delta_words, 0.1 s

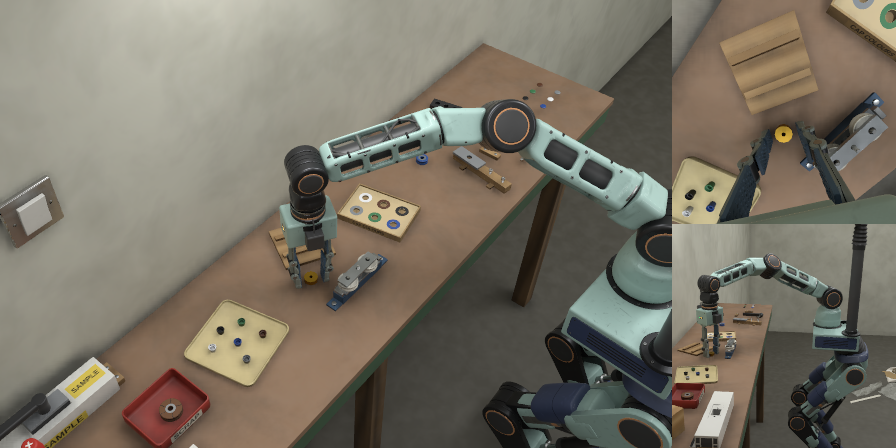R -54 1162 944, 0 100 0, 96 0 29, 43. Base. Camera 1186, 0 73 68, 100 0 0

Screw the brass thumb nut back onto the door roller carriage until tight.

R right 0 tipaway 0 close 39 B500500500
